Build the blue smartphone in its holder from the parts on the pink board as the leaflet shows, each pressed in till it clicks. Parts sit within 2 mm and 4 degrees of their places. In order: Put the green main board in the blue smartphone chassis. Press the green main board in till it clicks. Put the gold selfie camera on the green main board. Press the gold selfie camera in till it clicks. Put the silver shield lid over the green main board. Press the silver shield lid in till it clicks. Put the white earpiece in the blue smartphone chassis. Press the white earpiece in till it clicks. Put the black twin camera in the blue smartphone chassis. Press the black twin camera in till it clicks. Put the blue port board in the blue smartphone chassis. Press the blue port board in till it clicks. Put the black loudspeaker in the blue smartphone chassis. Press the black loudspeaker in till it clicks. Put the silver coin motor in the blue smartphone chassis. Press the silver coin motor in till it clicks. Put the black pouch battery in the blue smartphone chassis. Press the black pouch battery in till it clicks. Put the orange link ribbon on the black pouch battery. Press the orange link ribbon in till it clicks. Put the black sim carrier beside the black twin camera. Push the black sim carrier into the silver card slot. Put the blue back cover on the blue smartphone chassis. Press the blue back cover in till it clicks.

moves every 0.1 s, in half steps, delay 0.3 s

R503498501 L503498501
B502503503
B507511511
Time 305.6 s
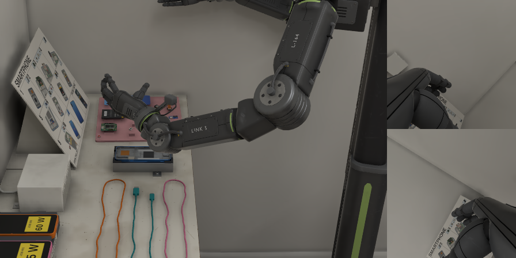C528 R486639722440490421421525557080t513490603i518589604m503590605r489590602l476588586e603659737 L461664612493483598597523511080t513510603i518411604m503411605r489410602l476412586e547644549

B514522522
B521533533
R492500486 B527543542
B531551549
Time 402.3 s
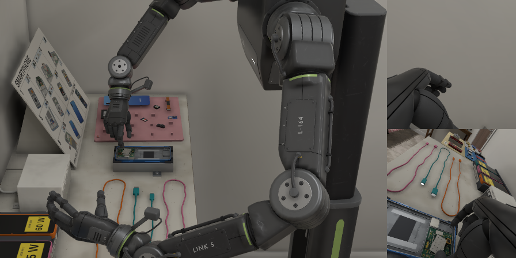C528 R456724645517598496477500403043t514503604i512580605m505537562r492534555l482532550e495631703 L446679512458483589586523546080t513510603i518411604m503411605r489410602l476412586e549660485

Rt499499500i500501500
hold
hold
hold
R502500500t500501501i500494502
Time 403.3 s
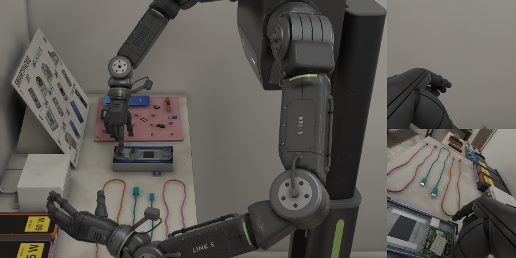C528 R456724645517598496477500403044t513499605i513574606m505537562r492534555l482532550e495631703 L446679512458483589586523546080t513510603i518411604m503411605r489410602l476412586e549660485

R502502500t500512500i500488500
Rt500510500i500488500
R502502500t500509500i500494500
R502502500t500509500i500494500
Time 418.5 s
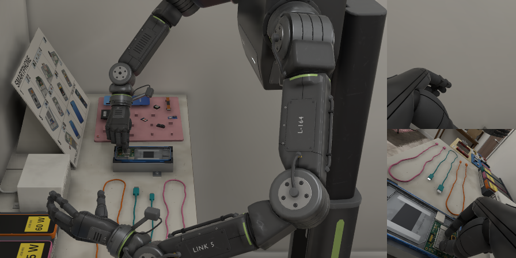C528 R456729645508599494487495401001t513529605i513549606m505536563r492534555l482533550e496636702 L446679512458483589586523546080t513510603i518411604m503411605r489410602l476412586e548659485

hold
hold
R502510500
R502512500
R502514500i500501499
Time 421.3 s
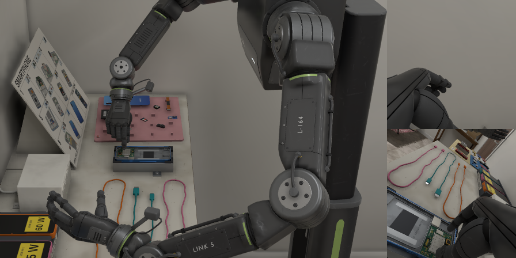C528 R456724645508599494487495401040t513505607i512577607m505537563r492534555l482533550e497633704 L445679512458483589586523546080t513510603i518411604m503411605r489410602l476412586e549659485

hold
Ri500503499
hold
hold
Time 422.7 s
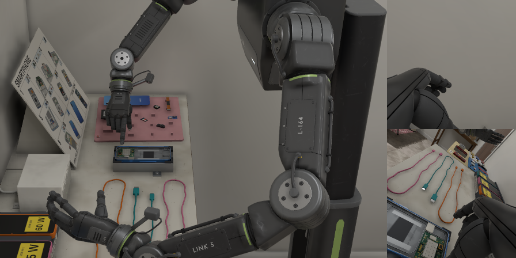C528 R456714645508600495487496401060t513490603i513589604m505537563r492534555l482533550e498626707 L446679512458483589586523546080t513510603i518411604m503411605r489410602l476412586e549660485

hold
hold
hold
R502498496
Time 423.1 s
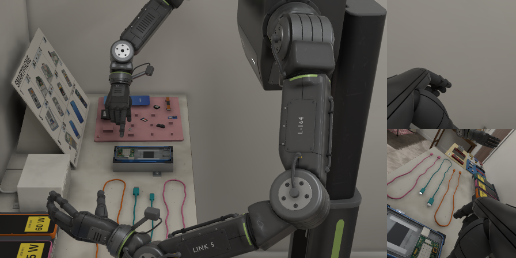C528 R456712645508599494487495401060t513490603i513589604m505537563r492534555l482533550e498625708 L445679512458483589586523546080t513510603i518411604m503411605r489410602l476412586e549660485

R501498488498500498500
R503498474e496514492
R502498460496502496500e495524488
R503496444496504496500e495536484
R503494432494506494500e499546482
R502492420492510494500e503556480
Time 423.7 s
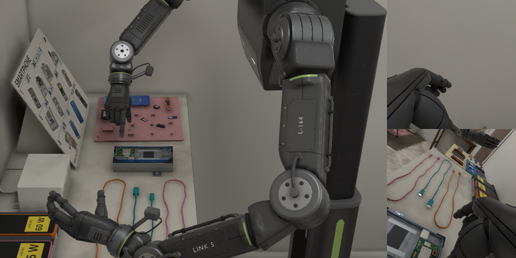C528 R456712642510599493487495401060t513490603i513589604m505537563r492534555l482533550e498627707 L446679512458483589586523546080t513510603i518411604m503411605r489410602l476412586e549659485

R500488416490516494500e511566477
R496486416488524493500e521576475
R490482424488534493500e533582474
R481482439488544491500e545586474
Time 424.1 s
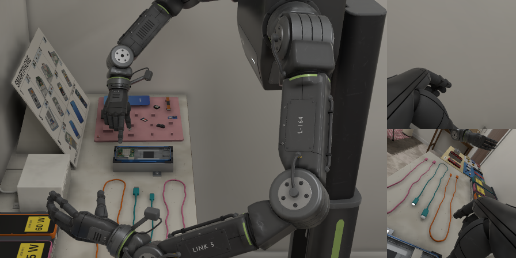C528 R456711631512599490483492402060t513490603i513589604m505537563r492534555l482533550e498635704 L446679512458483589586523546080t513510603i518411604m503411605r489410602l476412586e549660485

R472480459488556491500e559588475
R465482488486566491500e575586476
R459488522487578489500e591582478
R457496560489588486500e603574479
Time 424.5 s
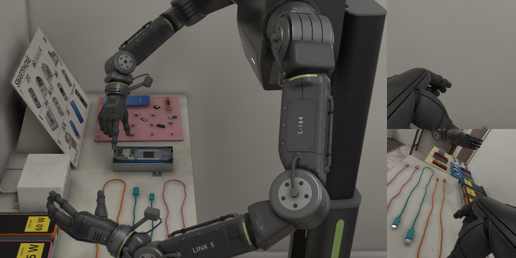C528 R454708618515597479461487409060t513490603i513589604m505537563r492534555l482533550e504648700 L446679512458483589586523546080t513510603i518411604m503411605r489410602l476412586e549659485

R459506600493596484500e613564481
R468514638495602484500e621552484
R484522671499604486500e625540486
R501524694503604488500e625526486
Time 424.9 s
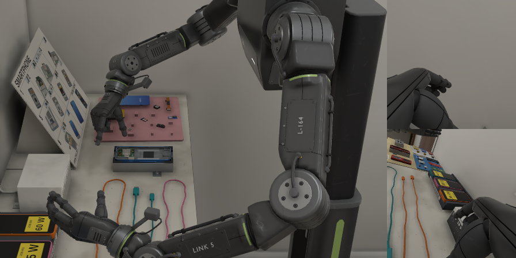C528 R447706624510594467424486437060t513490603i513589604m505537563r492534555l482533550e519661697 L446679512458483589586523546080t513510603i518411604m503411605r489410602l476412586e549659485

R522524707509602488500e621516486
R538522710512596489500
R551516700514586491500
R559510679516574493500e588492490
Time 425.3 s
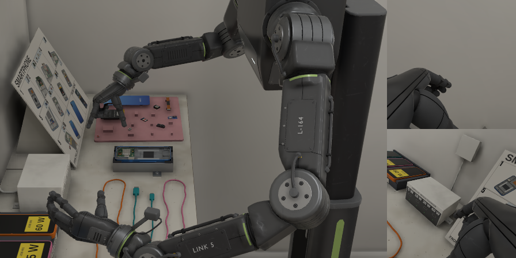C528 R444710653498593465401493489060t513490603i513589604m505537563r492534555l482533550e539665695 L446679512458483589586523545080t513510603i518411604m503411605r489410602l476412586e549659485

R557502649516560495500e572490491
R550498616514546497500e554490493
R536498576510530500500
R520498541506516500500
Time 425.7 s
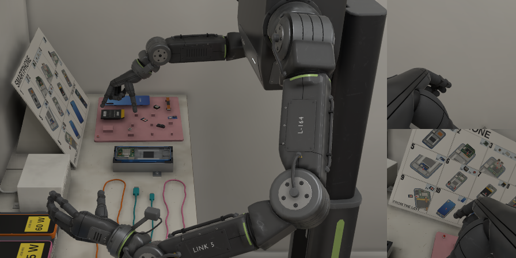C528 R451712680489596473404497529060t513490603i513589604m505537563r492534555l482533550e555664694 L446679512458483589586523545080t513510603i518411604m503411605r489410602l476412586e548659485

hold
hold
hold
hold
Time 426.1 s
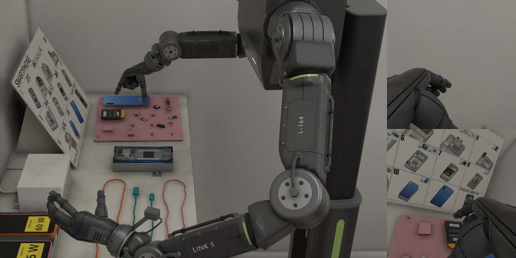C528 R457712694485597480411496545060t513490603i513589604m505537563r492534555l482533550e559664693 L446679512458483589586523546080t513510603i518411604m503411605r489410602l476412586e548660485

R502500500
R502506500t500508500i500496501
R502526500t500512497i500491500
R502548500t500514491i500489495
R504570502t500513488i500487488
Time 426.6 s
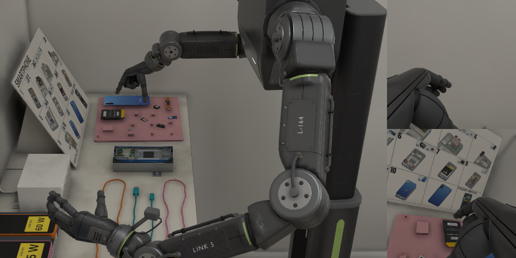C528 R457712693485597480411496545054t513495604i513586605m505537563r492534555l482533550e559664693 L446679512458483589586523546080t513510603i518411604m503411605r489410602l476412586e548660485

R504580502t500511490i500489488
R504580500t500511494i500490492
R502572500t501509498i501490497
R502558500t501511500i501490500
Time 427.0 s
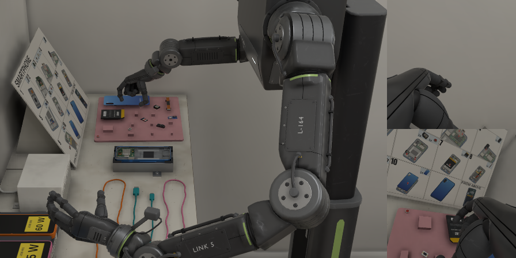C528 R457723694485597480411496545028t513512592i513568593m505537563r492533555l482533550e558666690 L446679512458483589586522546080t513510603i518411604m503411605r489410602l476412586e548660485

R502542500i501489500
R504524500i501495500
Rt500503500i500496500
Rt499495499i500497499m500500499l500500499
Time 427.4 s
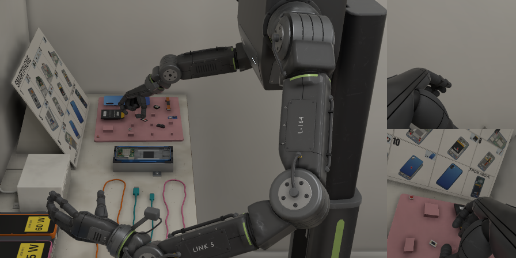C528 R457732694485597480411496545012t514522591i514557592m505537563r492533555l482533550e556669688 L445679512458483589586522546080t513510603i518411604m503411605r489410602l476412586e548660485

Rt500495500i500499500m499500500l500499500
Rt500502500m499500500
Rt500502499i500498499m500500499
R500500500t500501500i500499500m501500500
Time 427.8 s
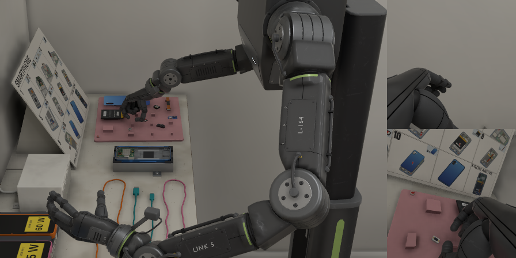C528 R457733693485597480411496545011t514521590i515553591m505536562r492533555l482533550e556669687 L446679512458483589586523546080t513510603i518411604m503411605r489410602l476412586e548660485

R496504494t500500499
R491510486500502500500t500502499i500498499m500500499r500501499l500501499
R489520482t501501500i500501500m500500501r499500500l500501500
R491530484t501502501r500500501
